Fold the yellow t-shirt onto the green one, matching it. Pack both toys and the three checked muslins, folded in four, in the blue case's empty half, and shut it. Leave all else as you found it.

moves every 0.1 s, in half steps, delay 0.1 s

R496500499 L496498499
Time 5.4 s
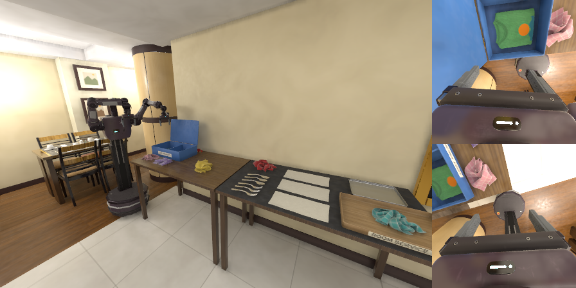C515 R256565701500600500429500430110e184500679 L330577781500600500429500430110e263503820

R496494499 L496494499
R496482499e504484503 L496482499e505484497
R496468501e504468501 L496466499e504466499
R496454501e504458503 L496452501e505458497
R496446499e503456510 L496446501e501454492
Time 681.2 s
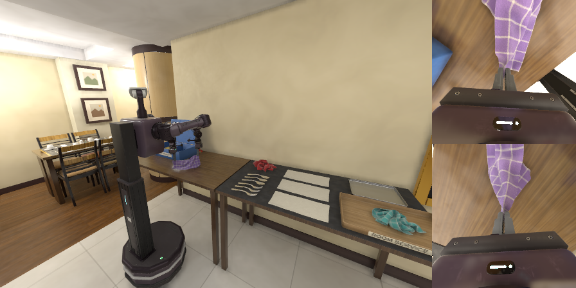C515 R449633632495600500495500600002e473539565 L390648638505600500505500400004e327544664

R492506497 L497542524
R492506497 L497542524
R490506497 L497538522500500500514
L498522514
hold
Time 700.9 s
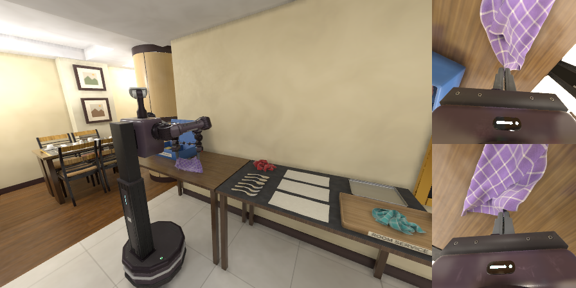C515 R450639630495600500486500599002e474543564 L396639640505600499483500401003e329538662

R502468488500530500500e506486487 L488468498500506500500
R496462481500528500500e504468482 L486462496500508500500
R488452472500528498500e505462476 L482452498500512502500
R481444463498528498500e504458474 L476446495500514502500
R481442459498528500500e502456472 L476442495500516500500
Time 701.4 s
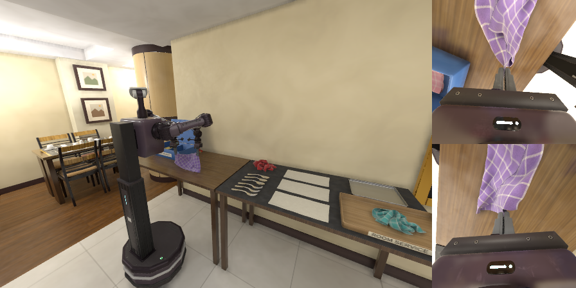C515 R449627624496600501514499599002e476534557 L392627640505600499474500403003e323530661

R481444459498526500500e498454471 L476444497500516502500
R481444461498526500500e496456471 L478444497500516502500
R481444461498526500500e494454471 L478444497500516502500e474464486
R479444461498526498500e494456469 L476444497502516502500e476452481
R477440459498526498500e490454466 L476440495502516502500e475454478
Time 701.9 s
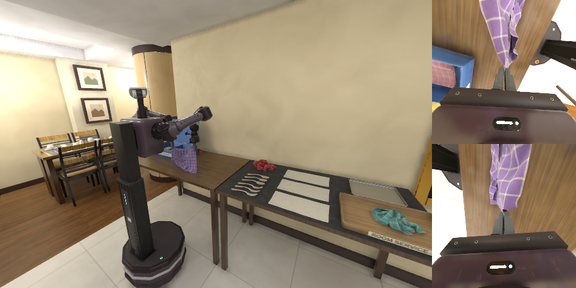C515 R444611614497600502539500592002e475522547 L386611639503600499459500409003e315520658

R472432456498522500500e483446461 L481432493500516500500e471452474
R468428455500518500500e482448457 L483428494500518500500e472450470
R468426455500518500500e480452455 L481428493500518500500e472456470
R475444464498514502500e481460465 L485444494500514500500e479466475
R488474484 L492474497
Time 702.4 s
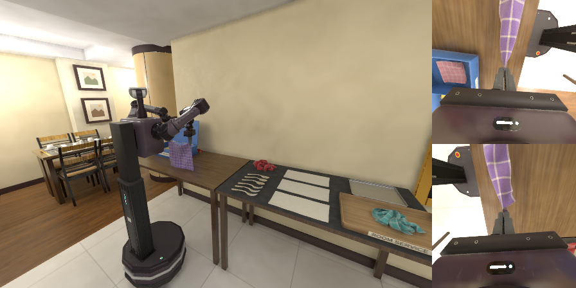C515 R436593602497600502555500583002e470508535 L381593638504600499445501416003e306508650

L500496500
hold
R500500500500500500500
hold
L495498495500500500500
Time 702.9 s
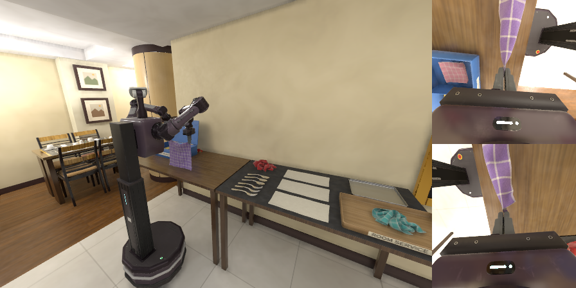C515 R436593602497600501555501583002e470508535 L381593638503600498445500417003e306507650

L495496495
hold
hold
hold
hold
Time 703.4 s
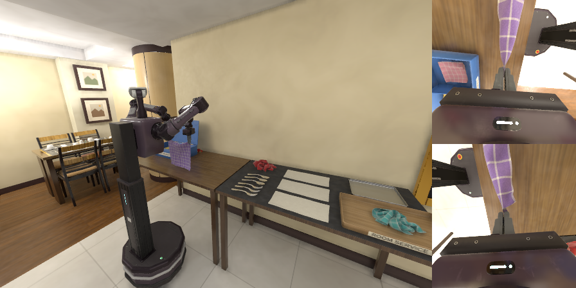C515 R436593602497600501555500583002e470508535 L381592638503600498445500417003e306507650

hold
hold
hold
hold
hold
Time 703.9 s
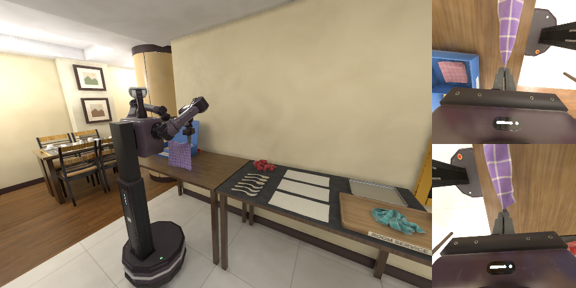C515 R436592602497600502555500583002e470508535 L381592638503600498445500417003e306507650

hold
hold
hold
hold
hold
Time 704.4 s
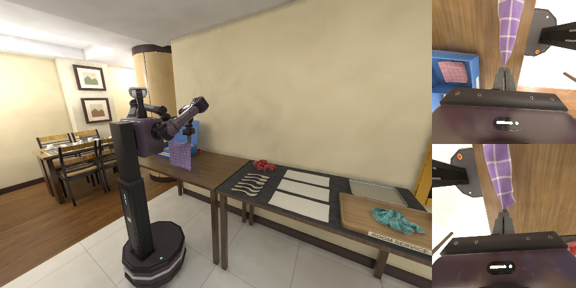C515 R436592602497600502555500583002e470508535 L381592638503600498445500417003e306507650

hold
hold
hold
hold
hold
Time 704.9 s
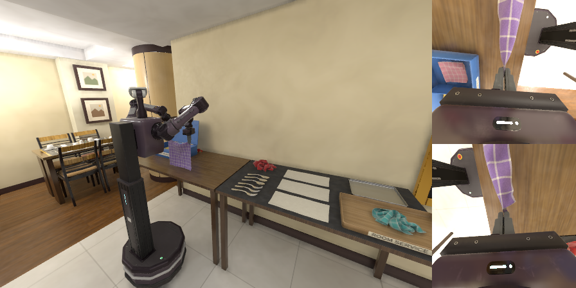C515 R436592602497600502555500583002e470508535 L381592638503600498445500417003e306507650

hold
hold
hold
hold
hold
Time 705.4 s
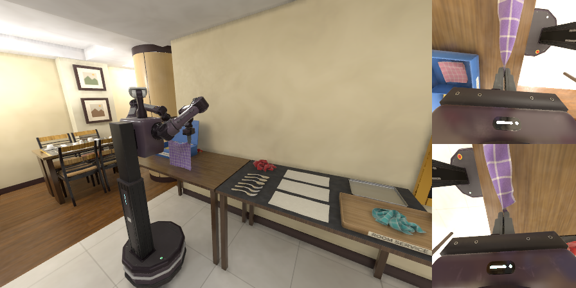C515 R436592602497600502555500583002e470508535 L381592638503600498445500417003e306507650

hold
hold
B497498500
B489490500
B477479500
B468471500
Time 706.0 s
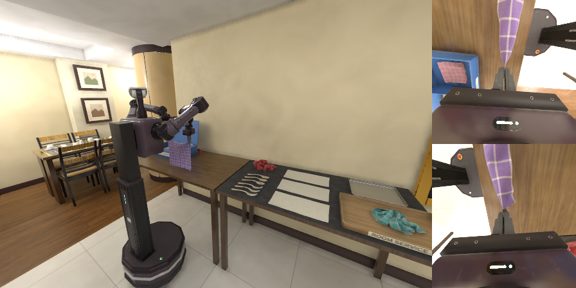C515 R436593600497600501555501583002e471508528 L381593635503600497445500417003e306507643

B467470500
B472475500
B482484500
hold
hold
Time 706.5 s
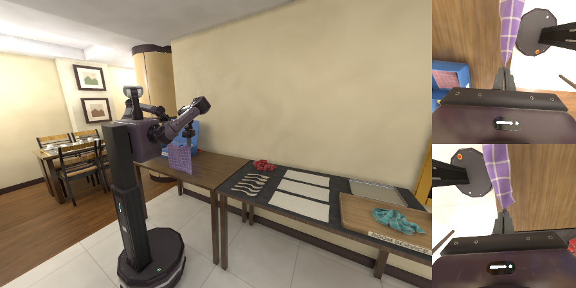C515 R440592577497600503555500583002e473508512 L385592612503600499445501417003e309508627

hold
hold
hold
R500496484
hold
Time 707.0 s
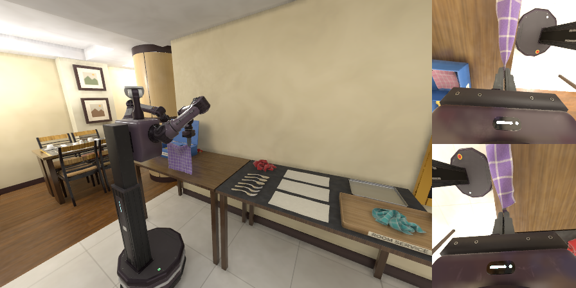C515 R439592580497600502555500583002e473508512 L384592615503600498445500417003e309507627

hold
hold
hold
R483502474496500501500 L483504474495500503500
R469506449493500505500 L469508449491500505500
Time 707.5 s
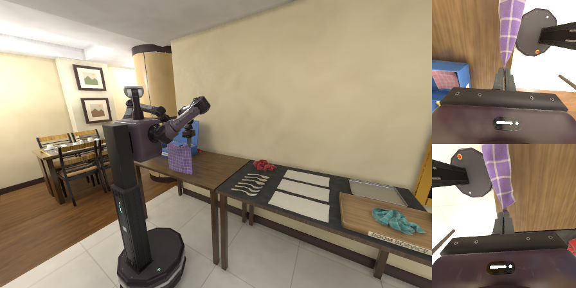C515 R439593579497600501555501583002e473508512 L384593615503600497445499416003e309508627

R461508442491500507500 L463508443491500505500
R463510443489500507500 L465508445491500507500
R465510445489500507500e506506489 L467510449489500507500e494506503
R468514451491500507500e503506490 L468514453489500507500e494506503
R478528469 L478528471493500505500e503512508
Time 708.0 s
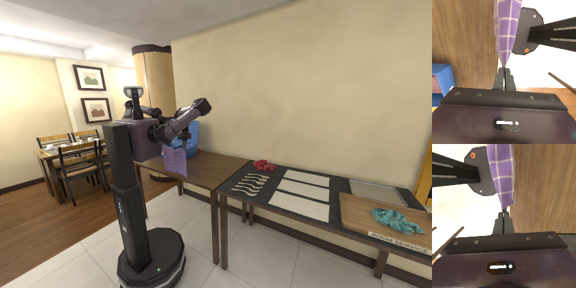C515 R429596564491599492555512583002e476510507 L374596600497599489445489417003e305510628

R491542489498502502500 L492542487e514518514
R498548498 L500550498e518518517
R502546502 L502548502
R510532515502500498500 L510532517502500498500
R520516531505500497500 L518516531505500497500
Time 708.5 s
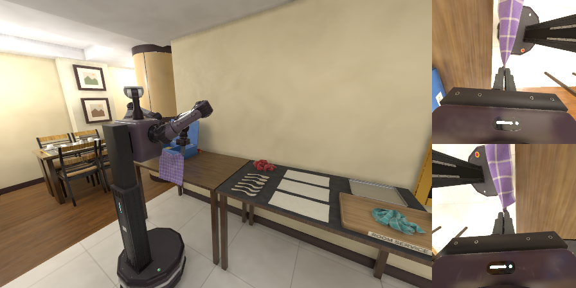C515 R428607562489599490555514582002e478515512 L373608599495599486446486417003e310515632

R523510535506500497500 L523510535507500495500
R525510540507500495500 L525510538507500495500
R532518549509500495500e494500527 L532518549509500495500e522502503
R538528560509500493500 L538528560509500493500e530506504
R542532564511500493500 L542532564509500493500
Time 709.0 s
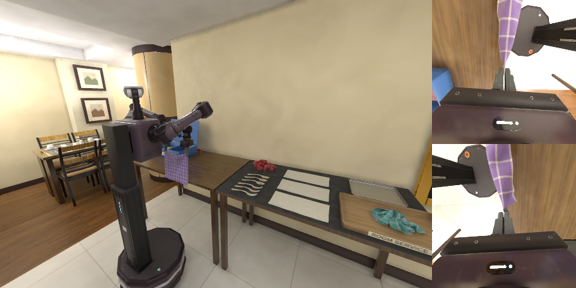C515 R436612575494600497555506583002e477515519 L381612611500600493445494417003e315516633

R540534564511500493500 L540534564511500493500
R538542560 L538542560509500495500
R535552555506500497500 L537552555506500497500
R535558553506500497500e506546543 L535558553505500497500e543528510
R535558553505500497500 L535558553505500497500
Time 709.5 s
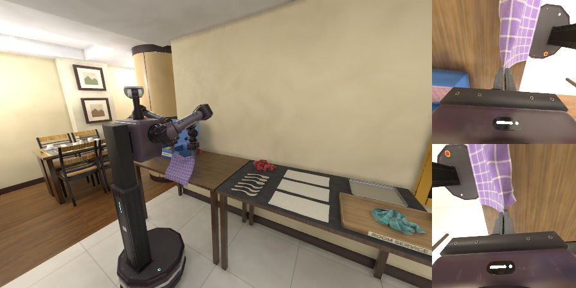C515 R447625592498600503555498583002e477523530 L393625628503600499445501417003e325522636

R533558553505500497500 L535556553505500497500
R533556553506500497500 L535556553505500495500
R531552553506502497500 L533554551507500495500e531558512
R532550549506502497500e495552534 L530552548507500495500e529556510
R532550549509500495500 L530550548507500495500e534542503
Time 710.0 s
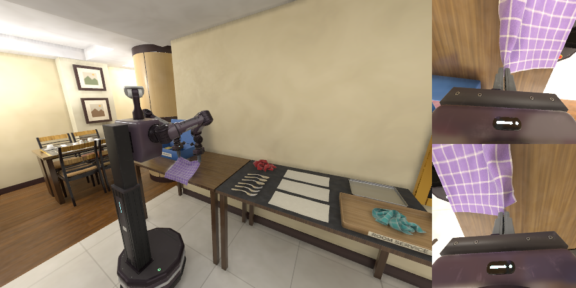C515 R457641607501600507555494583002e476535541 L403641643507600503445506417003e334535639

R532550547509500495500 L532548549507500495500e541536497
R530550548509500495500 L532548547507500495500e539546497
R528548546507500495500 L530548544509500495500e526556500
R523536537507500495500e489544523 L523538535509500495500e520548499
R518524529509500495500e497542510 L516524528507500495500
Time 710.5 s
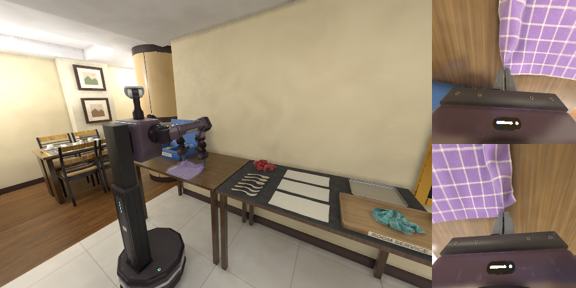C515 R466655620505599513555487583002e473546549 L412655657510599510445514417003e342546638

R517520523509500495500 L517518524509500493500
R513516520509500495500 L513518520509500495500
R506508513 L506510513505500497500
R501502504502502498500
hold
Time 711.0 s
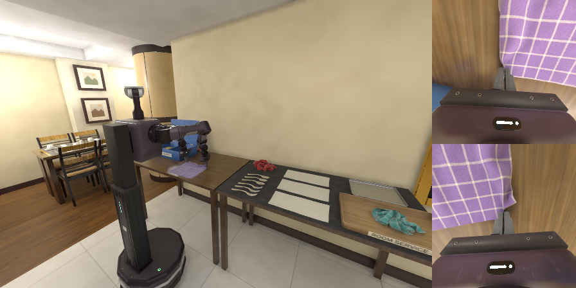C515 R470660626508598519554480582002e472550551 L415660663514598515446521418003e344550638

R498498498502500498500
hold
L500498498
hold
hold
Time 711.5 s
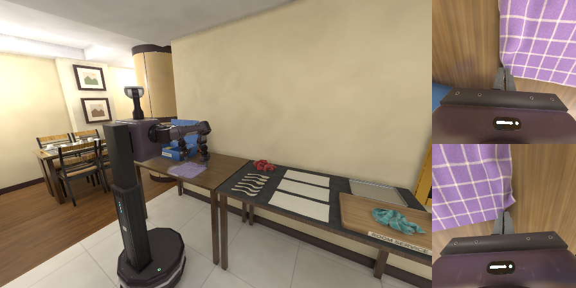C515 R470660626509598519554479581002e472550550 L416660663515598515446521418003e344550638

hold
L500500500
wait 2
L498498498
hold
R500500500495500503514 L498500500498500502512
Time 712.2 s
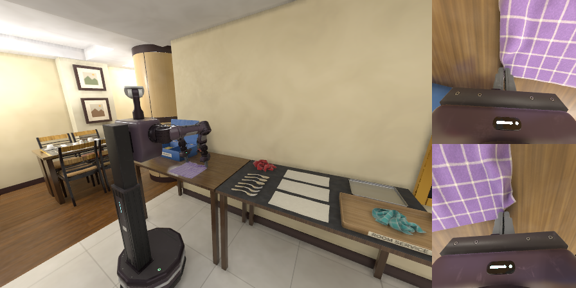C515 R470660626509598519554479581002e472550550 L416660663515598515446521418003e345550638

R500502500489500507500 L500502500491500507500
R499504504489500509526 L503502505489500509525
R503502506491500507500 L505500509489500507500
R505498509491500505525 L505500509491500505516
R507496509492500503500 L503498506493500505500e528524486
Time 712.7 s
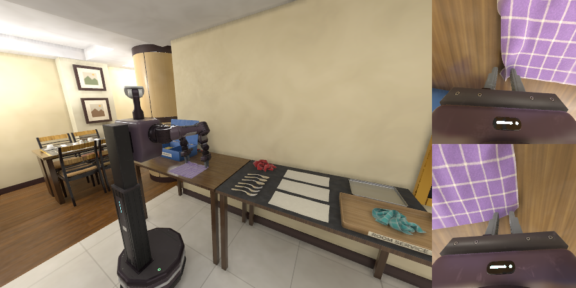C515 R471661628503599511555489583035e468553556 L417661664509599507445511417035e351553635

R503482505493500505505 L501482504493500505505
R498458498493500505500 L498458498493500505500
R497454495495500503500 L497454495495500503500
R497476495 L497476495
hold
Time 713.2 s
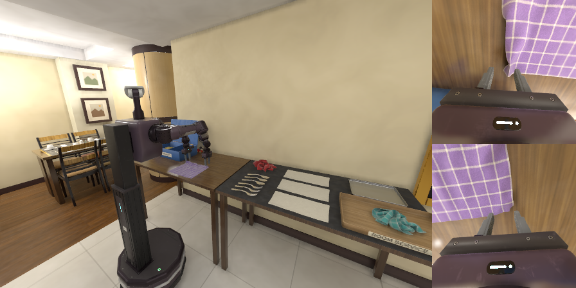C515 R472654629499600505555496583045e466549558 L418654665505600501445504417045e353551634

R498500498
hold
hold
R481492473498500500500 L482492471498500500500
R464488451496500501500 L467486447496500501500
